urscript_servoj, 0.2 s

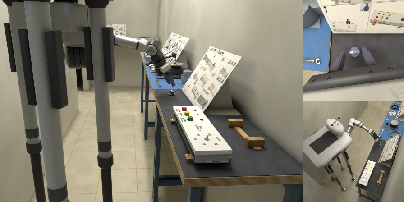R joints -33 100 97 117 102 52 -35, 699 -278 71, 29 -43 -85, -82 -57 1, 51. Torso joints 606. Base. Camera -611 -528 405, 91 25 -32, 27 -96 3
servoj([-0.5779, 1.7451, 1.6917, 2.0478, 1.7758, 0.9136, -0.6196])
rq_move(136)
set_torso([0.606])
set_base([0.000, 0.000, 0.0000])

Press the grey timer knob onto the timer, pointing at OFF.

servoj([-0.5462, 1.7035, 1.7447, 2.0207, 1.8471, 0.8920, -0.6496])
